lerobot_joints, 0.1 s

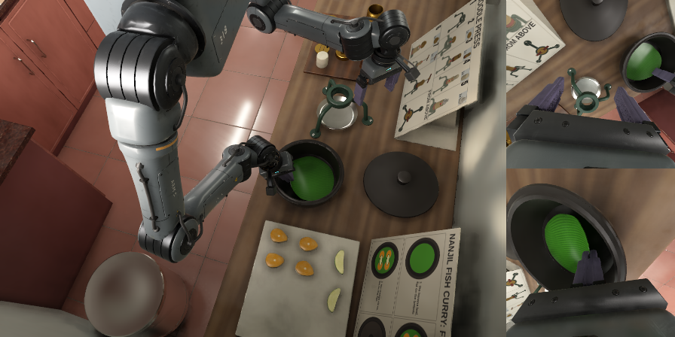R joints -1 33 -80 99 22 -53 -51, 196 -69 54, 33 14 -93, -85 -38 -36, 2. L joints -1 6 -22 110 40 -107 118, 390 156 242, 0 -12 -99, -72 -69 8, 94. Torso joints 677. Base. Camera 337 -529 1120, -22 39 -90, 95 28 -11
{"right_j1.pos": -0.7, "right_j2.pos": 32.5, "right_j3.pos": -80.4, "right_j4.pos": 98.5, "right_j5.pos": 22.3, "right_j6.pos": -53.0, "right_j7.pos": -51.1, "right_grip.pos": 2, "left_j1.pos": -1.5, "left_j2.pos": 5.7, "left_j3.pos": -22.0, "left_j4.pos": 109.5, "left_j5.pos": 39.6, "left_j6.pos": -107.3, "left_j7.pos": 118.1, "left_grip.pos": 100, "t1.pos": 677.4, "forward.pos": 0.0, "left.pos": 0.0, "turn_left.pos": 0.0}

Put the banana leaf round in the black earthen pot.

{"right_j1.pos": -1.2, "right_j2.pos": 32.5, "right_j3.pos": -79.4, "right_j4.pos": 98.4, "right_j5.pos": 20.5, "right_j6.pos": -53.3, "right_j7.pos": -50.1, "right_grip.pos": 1, "left_j1.pos": -1.5, "left_j2.pos": 5.7, "left_j3.pos": -22.0, "left_j4.pos": 109.5, "left_j5.pos": 39.6, "left_j6.pos": -107.3, "left_j7.pos": 118.1, "left_grip.pos": 100, "t1.pos": 677.5, "forward.pos": -0.2, "left.pos": -0.1, "turn_left.pos": 0.0}
